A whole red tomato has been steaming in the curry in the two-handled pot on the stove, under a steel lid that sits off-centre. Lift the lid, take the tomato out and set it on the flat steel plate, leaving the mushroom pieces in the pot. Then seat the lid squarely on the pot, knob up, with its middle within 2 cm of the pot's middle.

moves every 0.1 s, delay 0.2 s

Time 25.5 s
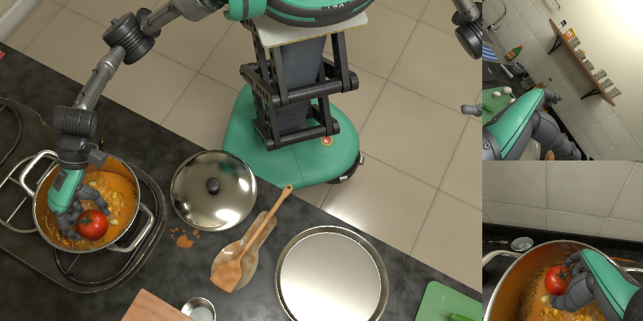C567 R415737320533589467429500430038t515511625i516583626m506544564r490541557l479540552e426731431 L594676339403494475475502597096t515512623i521394624m504394625r487393622l472396602e638736440

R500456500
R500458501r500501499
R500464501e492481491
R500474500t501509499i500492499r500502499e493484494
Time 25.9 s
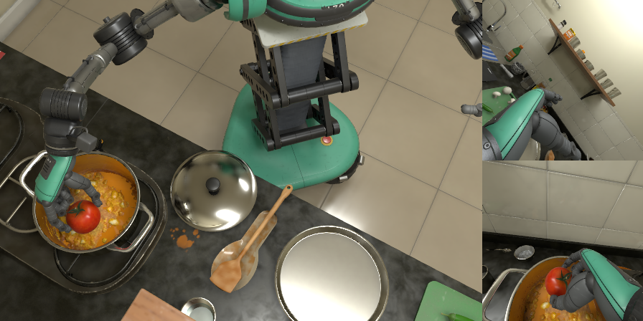C567 R415722320533589467429500429038t515511625i516583626m506545562r490541557l478541551e423724426 L594676339403494475475502597096t515512623i521394624m504394625r487393622l472396602e638736440

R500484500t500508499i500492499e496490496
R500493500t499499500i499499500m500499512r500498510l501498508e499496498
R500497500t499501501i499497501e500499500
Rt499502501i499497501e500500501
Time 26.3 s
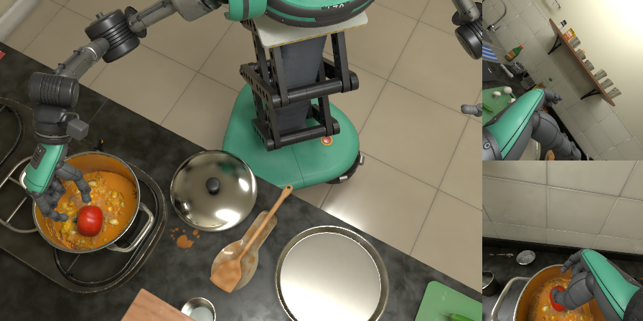C567 R416710320533589467429500430022t516522624i516573625m506545562r490543556l478541551e420718423 L594676340403494475475502597096t515512623i521394624m504394625r487393622l472396602e638736440

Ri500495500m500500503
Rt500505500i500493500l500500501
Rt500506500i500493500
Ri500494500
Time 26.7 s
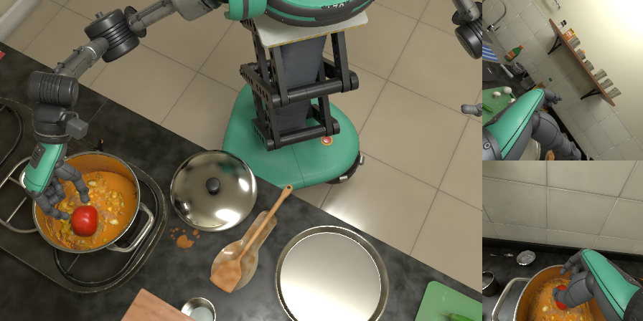C567 R416710320533588467429500429017t515524625i515569626m506543574r490540566l479539559e420717423 L594676340403494475475502597096t515512623i521394624m504394625r487393622l472396602e638736440

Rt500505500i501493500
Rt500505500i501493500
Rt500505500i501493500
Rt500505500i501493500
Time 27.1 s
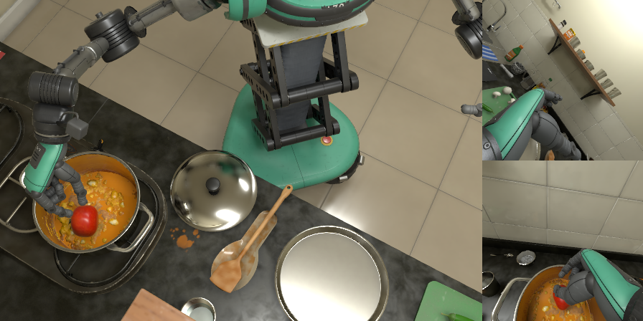C567 R416710320533588467429500429006t515531625i516560626m506543574r490540566l479539560e420718423 L594676339403494475475502597096t515512623i521394624m504394625r487393622l472396602e638736440

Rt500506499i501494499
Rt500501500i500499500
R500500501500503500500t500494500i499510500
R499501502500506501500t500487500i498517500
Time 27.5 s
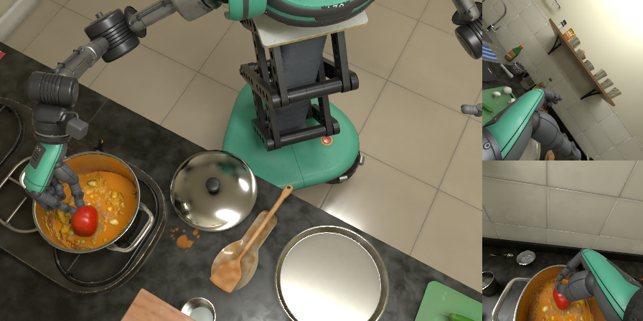C567 R416710320533588467429500429000t515536625i517553626m506543574r490540566l479539560e420718423 L594676339403494475475502597096t515512623i521394624m504394625r487393622l472396602e638736440

R499502503500508502500t500484500i499520499
R499502504500510502500t500482500i499519500
R499502504500512502500t500482500i500518500
R498502504500513502500t500482500i500517500
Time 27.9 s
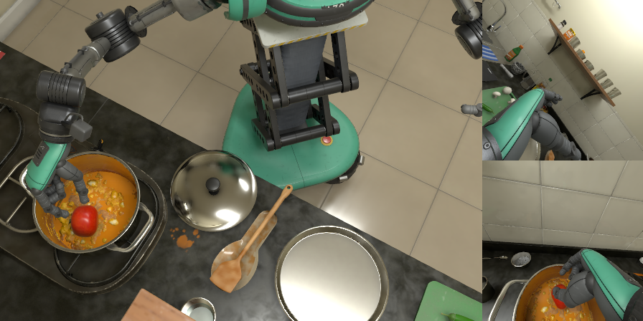C567 R415710321528589464423498436019t515523625i515571625m506543574r490540566l479539560e420718423 L594676339403494475475502597096t515512623i521394624m504394625r487393622l472396602e638736440

R498502504500514502500t500487500i500513500
R499502504500514502500
R499503504500514502500
R498503504500514503500
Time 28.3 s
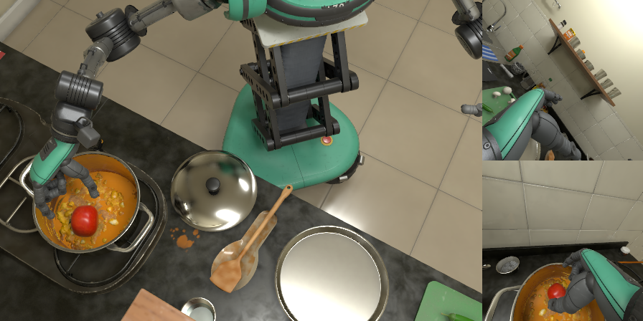C567 R414711323518590459412496453049t515503625i515591626m506543574r490540566l479539560e420719424 L594676340403494475475502597096t515512623i521394624m504394625r487393622l472396602e638736440

R498502504501514503500
R498502504501514502500
R499503503500513502500
R499502503500511502500e497491498
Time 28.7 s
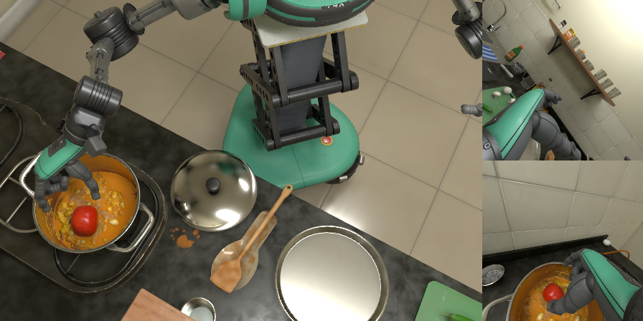C567 R413713324505590457404492472052t515501625i515592626m506543574r490540566l479539560e420717423 L594676340403494475475502597096t515512623i521394624m504394625r487393622l472396602e638736440

R499501503500510502500
R499502503500509501500
R499501501500505501500
hold
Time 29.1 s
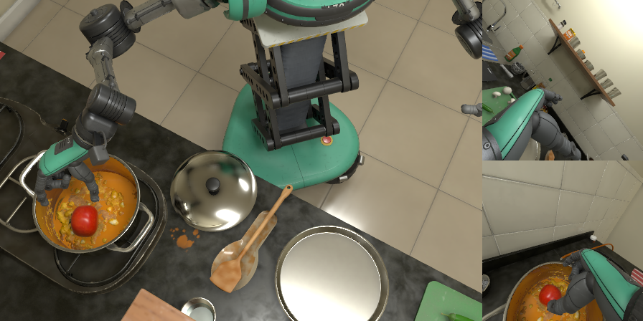C567 R412713325496590457401490487052t515501625i515592626m506543574r490540566l479539560e419714422 L594676339403494475475502597096t515512623i521394624m504394625r487393622l472396602e638736440

hold
hold
R500507499
R500515497
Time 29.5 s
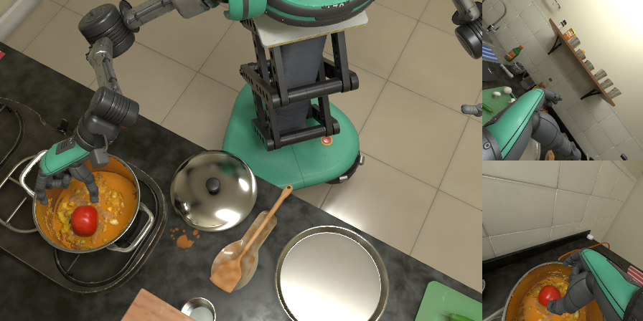C567 R411714325494590457401489491052t515501625i515592626m506543574r490540566l479539560e419713422 L594676339403494475475502597096t515512623i521394624m504394625r487393622l472396602e638736440

R499526496
R499533495500500499500
R499535495e502509507
R500533496t500501500i500499500e501506506
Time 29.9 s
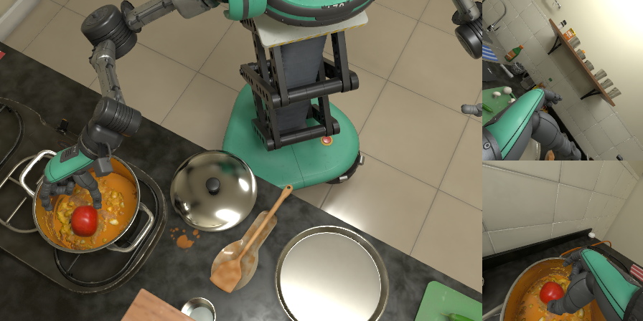C567 R411722324494590457401489491052t515501625i515592626m506543574r490540566l479539560e419715423 L594676339403494475475502597096t515512623i521394624m504394625r487393622l472396602e638736440

R500526498t500504500i500497500
R500519499
R500513499t500503500i500497500
R500510499t500503500i500497500
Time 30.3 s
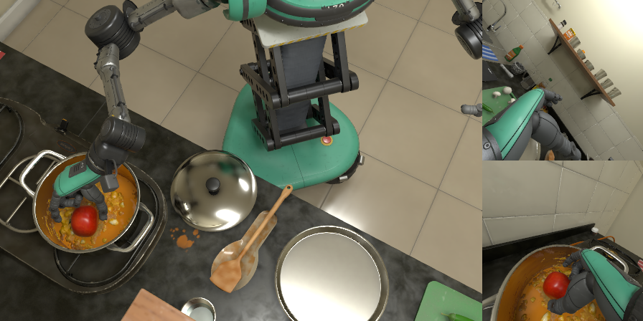C567 R411734323494590457401490491050t515503625i515591626m506543574r490540566l479539560e420719425 L594676339403494475475502597096t515512623i521394624m504394625r487393622l472396602e638736440

Rt500503500
R500503500t500503500i500497500
Rt500503500i500497500
Rt500503500
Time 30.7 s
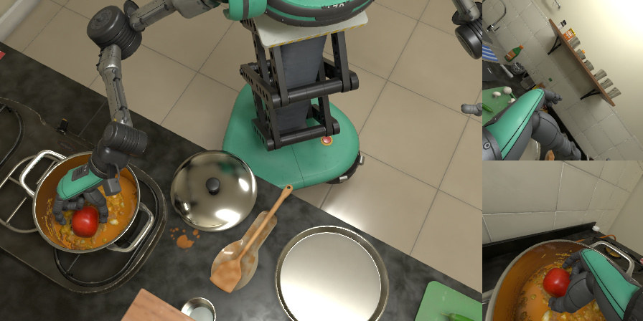C567 R411738322494590457401489491043t515507625i515587626m506543574r490540566l479539560e421720426 L594676340403494475475502597096t515512623i521394624m504394625r487393622l472396602e638736440

Rt500503500i500497500
Rt500503500i500497500
Rt500503500i500497500
Rt500503500i500497500
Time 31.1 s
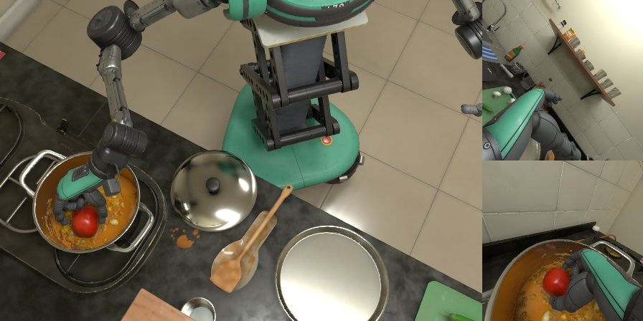C567 R411738322494590457401490491038t515510625i515584626m506543574r490540566l479539560e421720426 L594676340403494475475502597096t515512623i521394624m504394625r487393622l472396602e638736440

Rt500498500i500496500
Ri500495500
Ri500495500
Ri500494500
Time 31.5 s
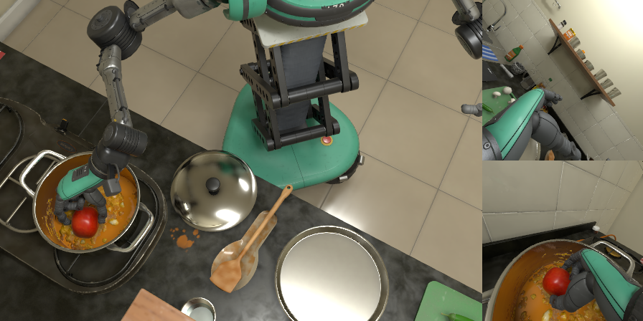C567 R411738322494590457401490491036t515511625i515580626m506543574r490540566l479539560e421720426 L594676340403494475475502597096t515512623i521394624m504394625r487393622l472396602e638736440

Ri500494500
Ri500493500
Rt500502500i500497499
Rt500507499i500493498m500500498r500500498l500500498
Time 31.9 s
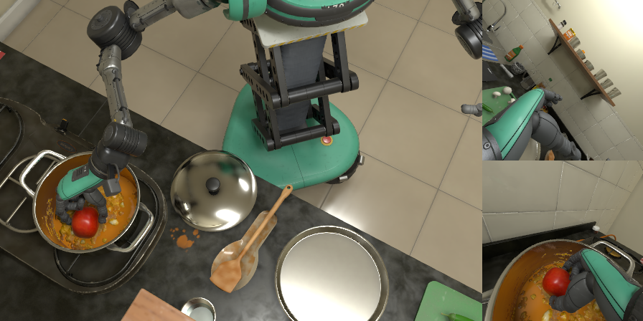C567 R411738322494590457401490491034t515509625i515574626m506543574r490540566l479539560e421720426 L594676340403494475475502597096t515512623i521394624m504394625r487393622l472396602e638736440

Rt500509499i501492498m500500497r500500497
Rm500500497l501500497
Rt500509499i501490498m500500497r500500497
Rm500500497r500500497l501501497
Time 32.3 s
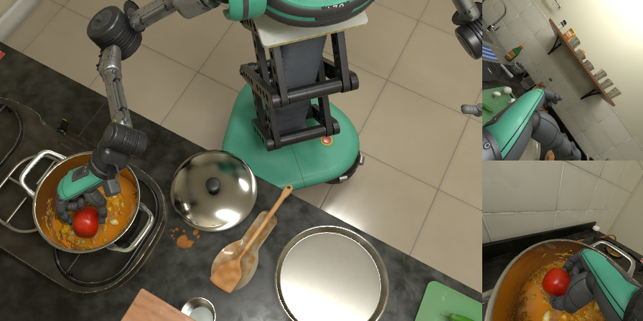C567 R411738322494590457401490491031t515511624i515571625m506543572r490540564l479539558e421720426 L594676339403494475475502597096t515512623i521394624m504394625r487393622l472396602e638736440

Rm500500497r500500497
Rt501509500m500500497r500500497l500500498
Rm500500497r500500497l500500498
R500497500
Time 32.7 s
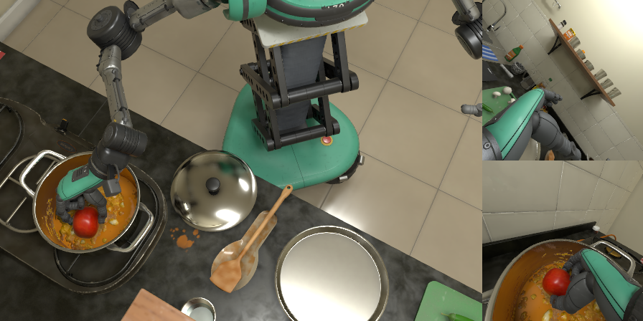C567 R411738322494590457401490491030t515512624i515570625m506543569r490540561l479540555e421720426 L594676339403494475475502597096t515512623i521394624m504394625r487393622l472396602e638736440

R500492500m500500497r500501498l500501498
R500484500
R500474500
R500465501t500509499m500501499r499501499l500501499e495484492
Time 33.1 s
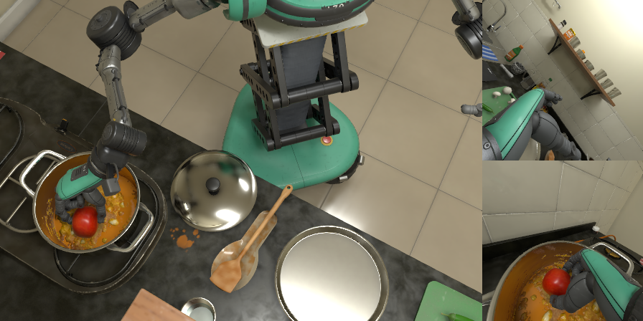C567 R411737322494590457401490491030t515512624i515570625m506543565r490541558l479541552e421720426 L594676339403494475475502597096t515512623i521394624m504394625r487393622l472396602e638736440

R500458501e495481490
R500456501
R500459500m500501499r500501499
R500467500
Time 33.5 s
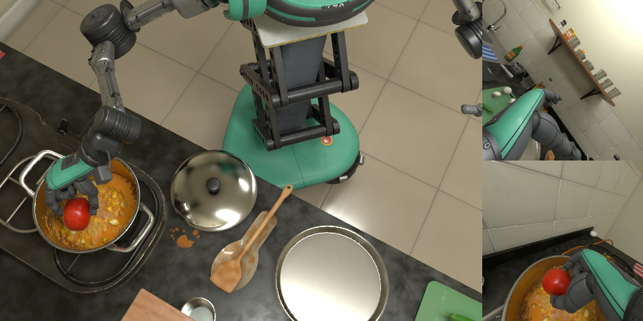C567 R411724322494590457401490491030t515512624i515570625m506544563r490542557l478542551e419714423 L594676339403494475475502597096t515512623i521394624m504394625r487393622l472396602e638736440

R500476501
R500485501
hold
R500498500
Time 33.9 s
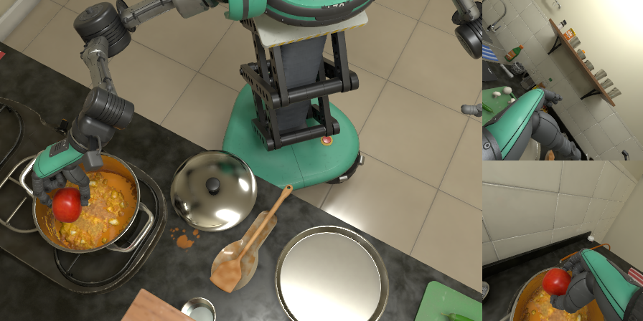C567 R411709322494590457401490491031t515512624i515570625m506545562r490542556l478542551e418708419 L594676339403494475475502597096t515512623i521394624m504394625r487393622l472396602e638736440

hold
hold
hold
R509499502500497500500
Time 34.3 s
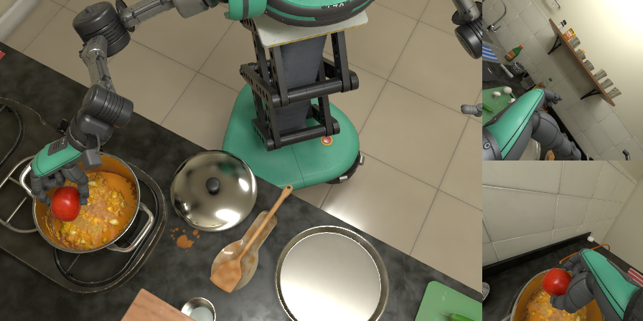C567 R411708322494590457401490491031t515512624i515570625m506545562r490542556l478542551e418707418 L594676339403494475475502597096t515512623i521394624m504394625r487393622l472396602e638736440

R519499503500493500500
R529498504500488499500
R534498504500485498500e501508504
R533498504500482498500e501509505
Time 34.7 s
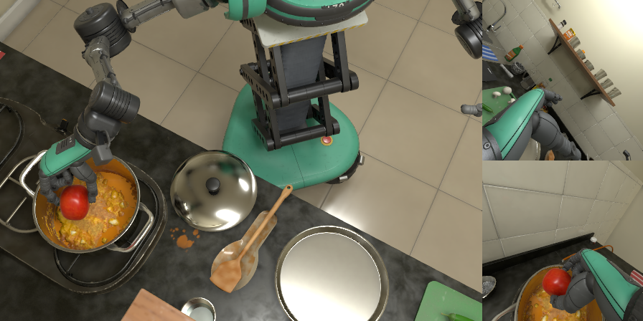C567 R415708323496590457401490487031t515512624i515570625m506545562r490542556l478542551e418708419 L593676339403494475475502597096t515512623i521394624m504394625r487393622l472396602e638736440

R531499504501481498500
R528500503501482498500
R527500502500482498500
R526500502500481498500
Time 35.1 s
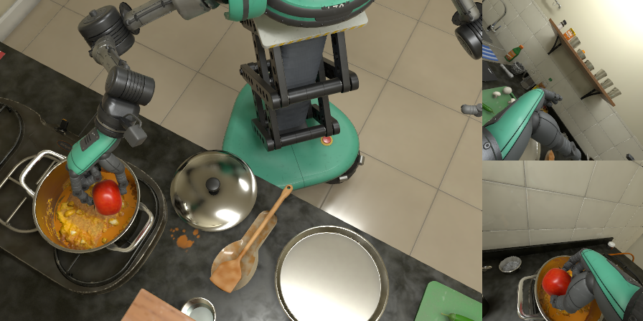C567 R431708325511590459409493459031t515512624i515570625m506545562r490542556l478542551e419712420 L594676339403494475475502597096t515512623i521394624m504394625r487393622l472396602e638736440

R525501501500481498500
R524502500500482498500
R524502499500482498500
R524503498500482497500
